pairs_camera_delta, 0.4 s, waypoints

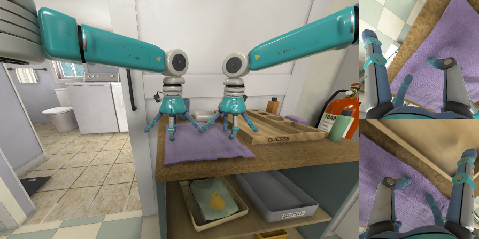R 172 44 423, 2 94 34, -5 34 -94, 44, tips 0 -29 123, 92 0 112, 0 29 123, -92 0 112. L -22 46 405, -1 94 34, 5 -34 94, 44, tips 0 29 123, 92 0 112, 0 -29 123, -96 0 109. Base. Head -1 20. Camera 208, 0 -94 -34

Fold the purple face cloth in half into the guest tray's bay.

R: position x=+0 y=+5 z=+2 grip=+1 thumb thumb_x=+0 thumb_y=+1 thumb_z=-1 index index_x=+4 index_y=+0 index_z=-4 middle middle_x=+0 middle_y=+0 middle_z=+0 ring ring_x=-3 ring_y=+0 ring_z=-3 | L: position x=+0 y=+5 z=+2 grip=-1 thumb thumb_x=+0 thumb_y=+0 thumb_z=+0 index index_x=+4 index_y=+0 index_z=-4 middle middle_x=+0 middle_y=+0 middle_z=+0 ring ring_x=+0 ring_y=+0 ring_z=+0 | base forward=+0 left=+0 turn_left=+0.0
